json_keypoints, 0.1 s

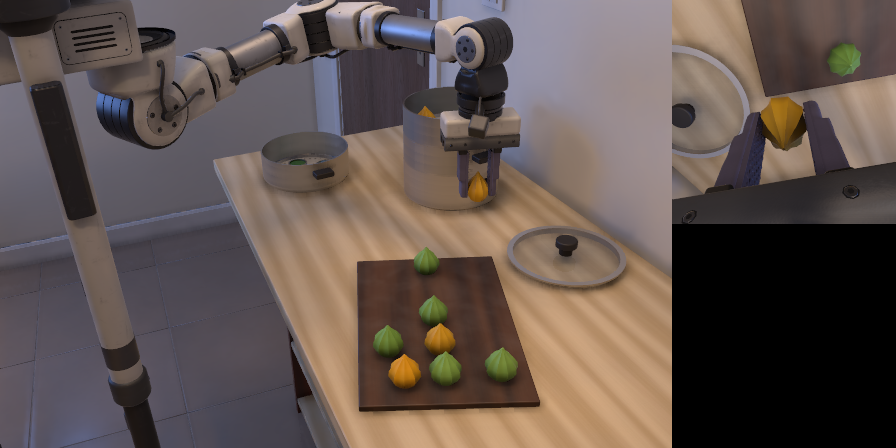R 685 -237 158, 0 -1 -100, -91 41 0, 32. Base. Camera 94 -1033 644, 35 80 -48, 90 -43 -6
{"arm": {"points": [684.7, -235.5, 277.7, 708.3, -247.4, 157.8, 660.9, -226.1, 157.6]}, "base": [0.0, 0.0, 0.000]}

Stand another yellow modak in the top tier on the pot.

{"arm": {"points": [710.2, -185.9, 301.7, 732.4, -198.1, 181.7, 687.7, -176.1, 181.6]}, "base": [-0.2, 0.0, 0.000]}
